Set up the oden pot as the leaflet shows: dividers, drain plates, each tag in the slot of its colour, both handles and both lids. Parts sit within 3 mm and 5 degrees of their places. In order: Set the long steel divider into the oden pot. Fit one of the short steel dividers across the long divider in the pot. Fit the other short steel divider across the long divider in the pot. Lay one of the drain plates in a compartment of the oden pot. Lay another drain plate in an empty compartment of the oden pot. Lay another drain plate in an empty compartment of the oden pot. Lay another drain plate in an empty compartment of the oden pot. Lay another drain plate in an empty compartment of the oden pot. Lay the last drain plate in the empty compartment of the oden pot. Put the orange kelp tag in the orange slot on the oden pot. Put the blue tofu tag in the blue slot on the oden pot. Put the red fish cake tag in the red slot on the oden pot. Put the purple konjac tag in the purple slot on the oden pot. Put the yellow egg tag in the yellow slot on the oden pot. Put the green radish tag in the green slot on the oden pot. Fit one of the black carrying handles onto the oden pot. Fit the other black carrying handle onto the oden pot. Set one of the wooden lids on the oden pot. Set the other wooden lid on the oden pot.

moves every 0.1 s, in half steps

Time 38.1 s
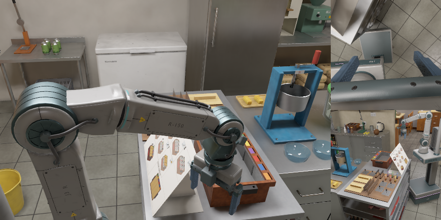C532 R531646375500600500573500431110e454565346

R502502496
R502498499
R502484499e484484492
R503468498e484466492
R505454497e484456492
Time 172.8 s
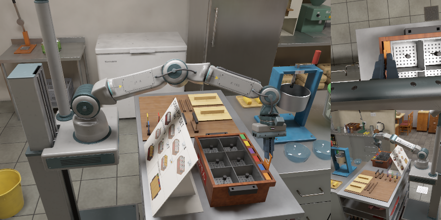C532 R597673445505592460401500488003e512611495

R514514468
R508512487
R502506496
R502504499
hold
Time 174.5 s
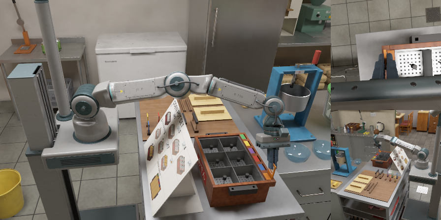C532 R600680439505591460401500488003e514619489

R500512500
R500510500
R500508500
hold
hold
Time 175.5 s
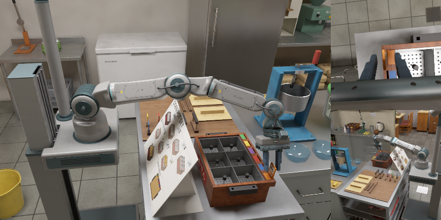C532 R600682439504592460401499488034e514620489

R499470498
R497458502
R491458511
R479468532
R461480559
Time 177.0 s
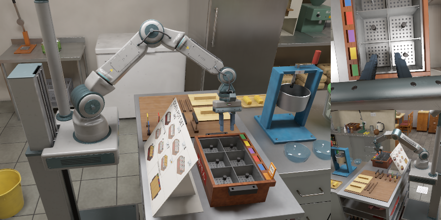C532 R565673491505593463401500487034e487581532

R436500594
R435500592504502502500
R436500594
R438502593
R435500592503500500500
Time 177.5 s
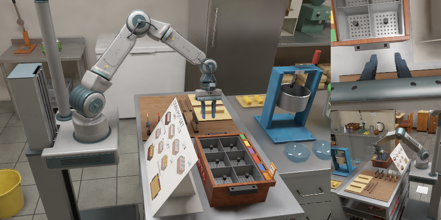C532 R549673516504594465401500488034e472574543

R434500590
R427500581503500500500
R416502569
R404500551504500502500
R394500530
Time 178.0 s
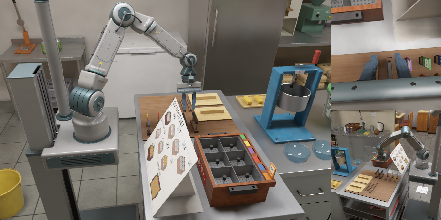C532 R530673533504594467401500488034e455568548

R389500517503500500500
R388500511503500500500
R386500509
R390500507
R393504507501500502500
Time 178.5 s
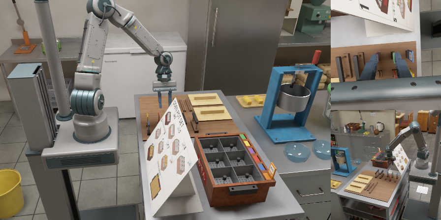C532 R499673537504595469401501488034e435557541

R398510508504500502500
R411528506
R435550504
R459564504
R482568503
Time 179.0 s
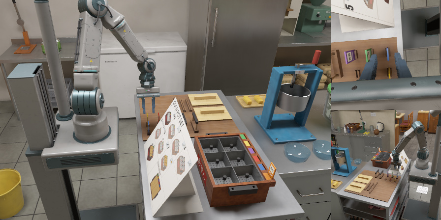C532 R481684539504595470401500488034e428556540

R494558499
R500542500
R501524502
R500510500
hold
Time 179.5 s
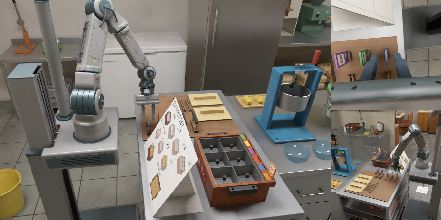C532 R481692538504595470401500488034e432561548

hold
R500514500
R498530501
R498542501500502500500
R500544500
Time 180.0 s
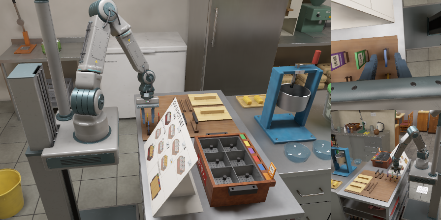C532 R480698539503595470401500488034e435564552

R500536500
R500524500
R500512500
R500504500
hold
hold
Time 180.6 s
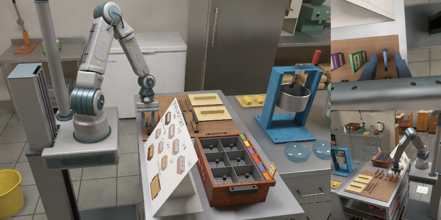C532 R480703539503595470401500488034e439568556

R500500500500500500466
hold
hold
hold
R500490500
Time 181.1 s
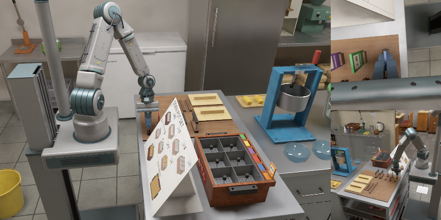C532 R480703539503595470401500488003e439568556

R502472499
R503448498
R506426498
R513414498
R524412500
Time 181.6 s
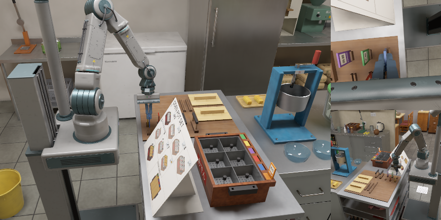C532 R482688539504596471401500488003e431559546

R540418498
R555430498
R568444499
R579458501
R592472502
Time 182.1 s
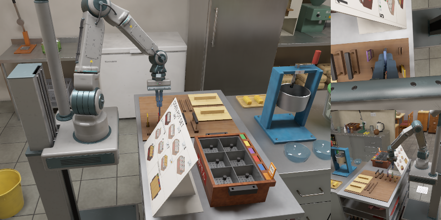C532 R495672538503596471401500488003e433555538

R602486499
R610494493
R610498486
R608498473
R604500461
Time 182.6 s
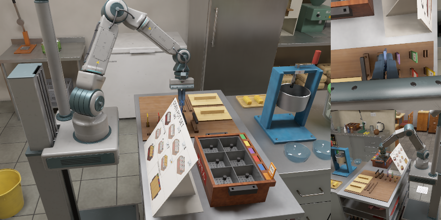C532 R524669535503595470401499489003e450563545

R601500449
R597500439
R590500430
R584500421
R578498416
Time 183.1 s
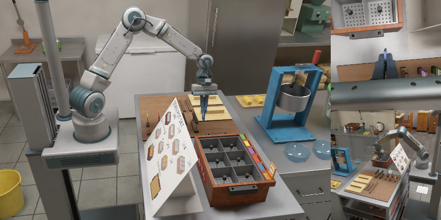C532 R548670519503596471401499489003e469571542

R573498412
R570500409
R569500407
R568500408
R568498408
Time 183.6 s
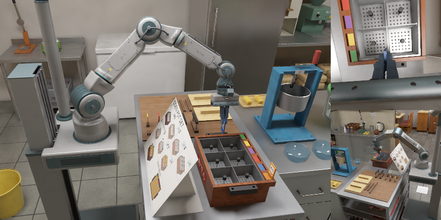C532 R567670495503596471401499489003e486579530

R568498408499498498500
R569500407
R568502408
R568502408
R566506410
